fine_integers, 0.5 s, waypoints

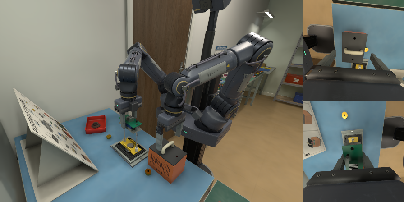R 531 -42 152, 0 0 -100, -100 1 0, 48. L 481 148 148, 0 0 -100, 100 -1 0, 109. Base. Camera 859 395 499, -67 -63 -40, -70 71 6
53057,-4248,15235,22135,-22271,56,4806,48069,14807,14801,22273,22097,45,10949,0,0,0

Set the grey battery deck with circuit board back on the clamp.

53072,-4306,14659,22145,-22276,8,4291,48131,14706,14842,22283,22100,59,10949,-15,12,1
